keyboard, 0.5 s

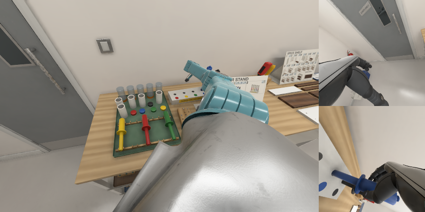R 363 432 746, 83 55 -8, 10 0 100, 30, tips 15 25 124, 21 69 125, 4 69 125. L -536 89 -141, 0 100 0, 85 0 -53, 96, tips 15 12 123, 21 -106 124, 4 -106 125. Base. Head -58 46. Camera 618, 0 72 70, 100 0 0

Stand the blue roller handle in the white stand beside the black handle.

R> f23 x15
